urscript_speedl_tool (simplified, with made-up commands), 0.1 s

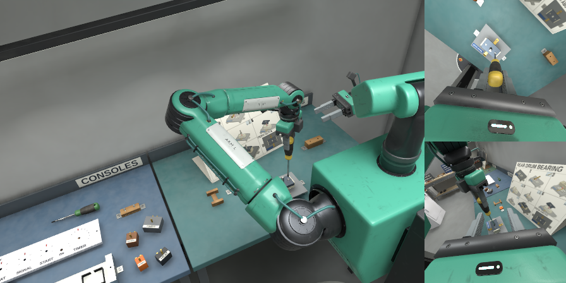R 309 773 978, -94 28 -18, -15 13 98, 55. L 177 825 891, 2 100 -2, 58 0 81, 29. Base. Camera 1074, -8 66 75, 99 12 0

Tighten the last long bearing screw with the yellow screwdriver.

right: speedl(in_tool([0.000, 0.000, 0.000, 0.00, 0.00, 0.00]), a=5)
right: rq_move(128)
left: speedl(in_tool([0.000, 0.000, 0.000, 0.00, 0.00, 0.00]), a=5)
left: rq_move(255)
set_base([0.000, 0.000, 0.00])
